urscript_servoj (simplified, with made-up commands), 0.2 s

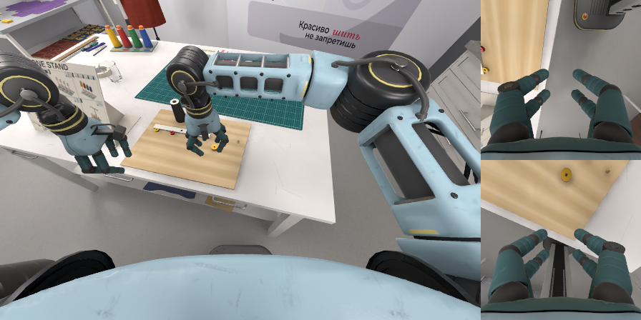R joints 99 -1 -93 81 -80 87 -23, 418 98 174, 1 1 -100, 24 -97 -1, 38, tips 19 -27 131, 19 27 131, -19 27 131, -19 -27 131. L joints 100 88 -88 130 -82 99 -137, 349 333 196, 0 0 -100, -100 -1 0, 34, tips 19 25 131, 19 -25 131, -19 -25 131, -19 25 131. Torso joints 720. Base. Head 0 57. Camera 123 5 557, 54 0 -84, 0 -100 0
right: servoj([1.7355, -0.0147, -1.6313, 1.4126, -1.4045, 1.5242, -0.3981])
right: rq_move(168)
right: set_thumb([0.019, -0.027, 0.131])
right: set_index([0.019, 0.027, 0.131])
right: set_middle([-0.019, 0.027, 0.131])
right: set_ring([-0.019, -0.027, 0.131])
left: servoj([1.7402, 1.5416, -1.5282, 2.2708, -1.4353, 1.7319, -2.3942])
left: rq_move(178)
left: set_thumb([0.019, 0.025, 0.131])
left: set_index([0.019, -0.025, 0.131])
left: set_middle([-0.019, -0.025, 0.131])
left: set_ring([-0.019, 0.025, 0.131])
set_torso([0.720])
set_base([0.000, 0.000, 0.0000])
set_head([0.0015, 1.0000])

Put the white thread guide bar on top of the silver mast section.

right: servoj([1.7358, -0.0125, -1.6311, 1.4158, -1.4046, 1.5239, -0.3970])
right: rq_move(169)
left: servoj([1.7407, 1.5412, -1.5277, 2.2729, -1.4351, 1.7322, -2.3918])
set_base([0.023, 0.039, -0.0707])
